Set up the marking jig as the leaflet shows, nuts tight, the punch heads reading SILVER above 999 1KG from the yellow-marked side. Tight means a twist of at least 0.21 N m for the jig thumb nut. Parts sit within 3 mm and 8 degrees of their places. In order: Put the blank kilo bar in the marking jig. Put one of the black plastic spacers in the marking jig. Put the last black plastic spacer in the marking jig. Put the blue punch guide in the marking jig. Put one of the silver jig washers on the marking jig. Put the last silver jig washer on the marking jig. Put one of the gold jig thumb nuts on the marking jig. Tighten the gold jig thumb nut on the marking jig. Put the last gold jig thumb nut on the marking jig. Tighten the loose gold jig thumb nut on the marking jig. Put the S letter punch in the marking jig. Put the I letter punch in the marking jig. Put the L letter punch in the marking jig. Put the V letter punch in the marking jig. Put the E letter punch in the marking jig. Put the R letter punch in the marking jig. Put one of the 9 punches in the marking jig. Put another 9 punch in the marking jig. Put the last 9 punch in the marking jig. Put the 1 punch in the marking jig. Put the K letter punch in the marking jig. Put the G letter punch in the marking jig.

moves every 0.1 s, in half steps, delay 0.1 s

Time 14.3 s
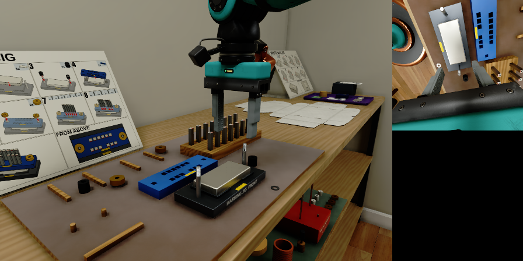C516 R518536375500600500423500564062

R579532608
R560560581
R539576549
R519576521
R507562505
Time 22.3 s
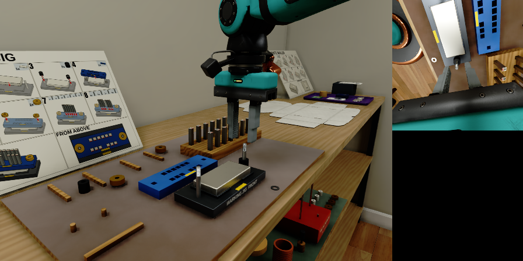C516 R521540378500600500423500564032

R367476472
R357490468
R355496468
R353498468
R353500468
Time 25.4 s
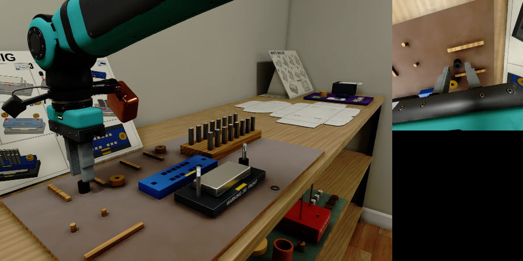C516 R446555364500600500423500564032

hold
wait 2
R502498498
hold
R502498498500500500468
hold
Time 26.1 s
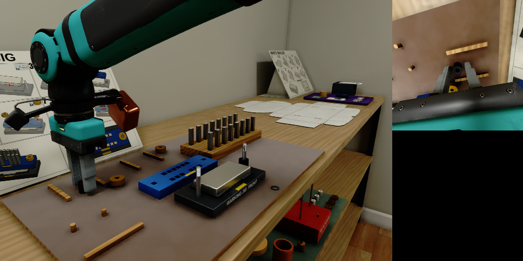C516 R446559364500600500423500564032

hold
hold
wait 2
R500476500
R500452498
R500420498
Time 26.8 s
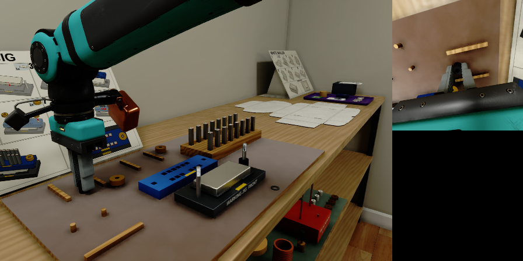C516 R446559364500600500423500564019

R505398497
R521382495
R542380491
R578406480
R610438471
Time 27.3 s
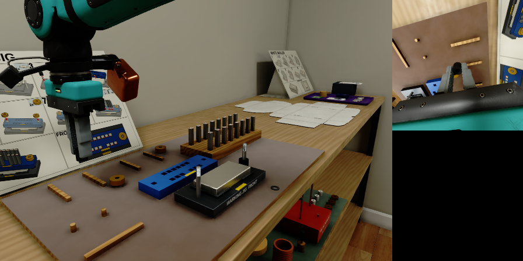C516 R448541363500600500423500564019

R631472467
R642486464
R644494465
R644496465
R641498466
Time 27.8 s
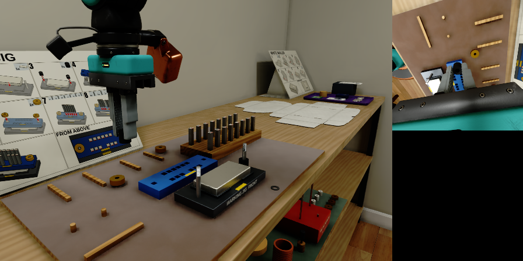C516 R472533357500600500423500564019

R633500467
R614512472
R589526476
R555538485
R530540491
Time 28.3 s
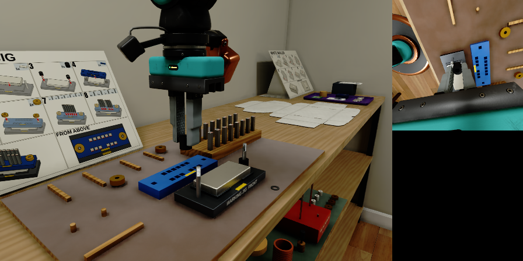C516 R497534352500600500423500564019

R511528496
hold
hold
hold
hold
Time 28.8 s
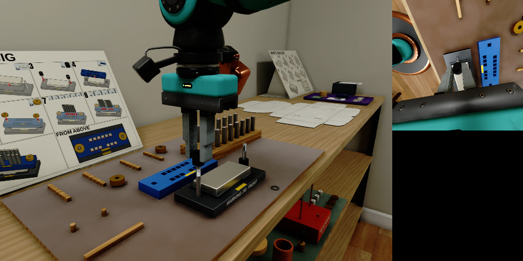C516 R500540351500600500423500564019

R502502498
R502506498
R502512498
R500514498
R500518500
R500518500
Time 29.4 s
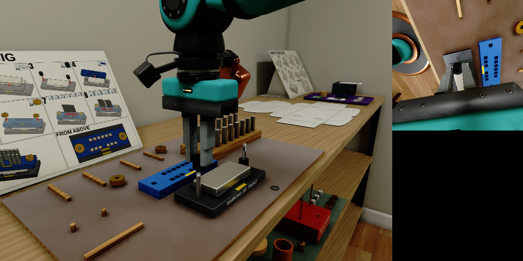C516 R500542351500600500423500564019

R502520500
R502522498
R502530498
R500538498
R500542498
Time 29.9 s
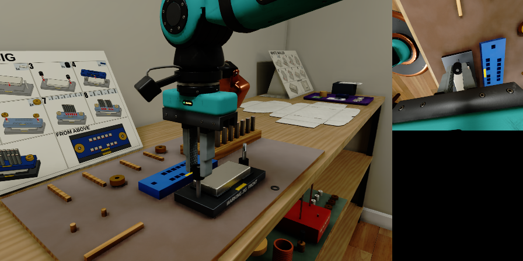C516 R500547351500600500423500564019

R500542498
R502534498
R502526498
hold
hold
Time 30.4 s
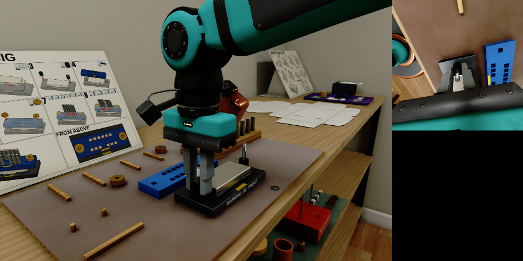C516 R500555351500600500423500564019

hold
hold
R502500498500500500513
hold
hold
hold
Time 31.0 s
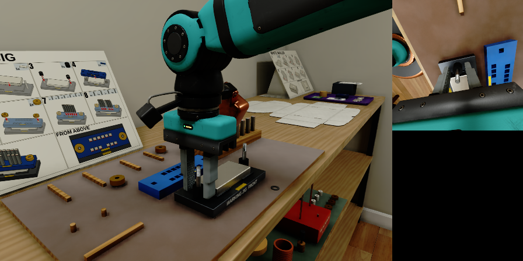C516 R500555351500600500423500564032

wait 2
R500478498500500500540
R500454498
R500422500
R499402506
R491404533
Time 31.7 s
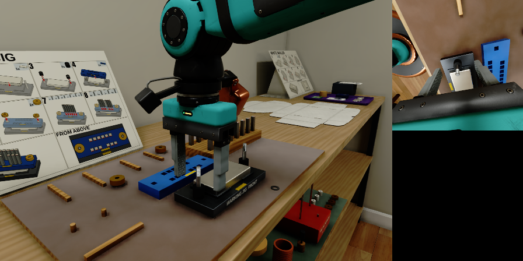C516 R500548351500600500423500564072

R479416564
R468446598500500500500
R460476617
R463514615
R467546602
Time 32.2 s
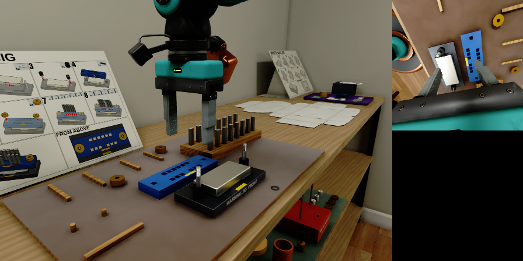C516 R495536365500600500423500564072

R480568570
R490576539
R498568514
R500554502
R500534498
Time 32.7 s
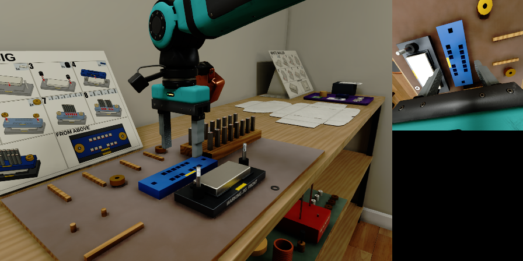C516 R491548377500600500423500564072

hold
hold
hold
hold
R502520498
R502540498
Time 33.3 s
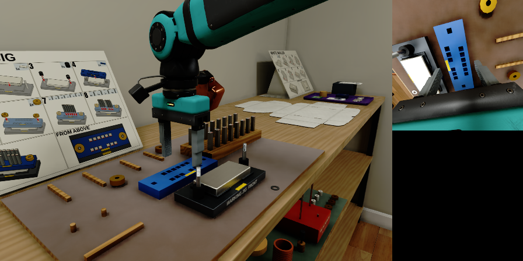C516 R491552377500600500423500564072

R500552498
R500548500
R500532498
hold
hold
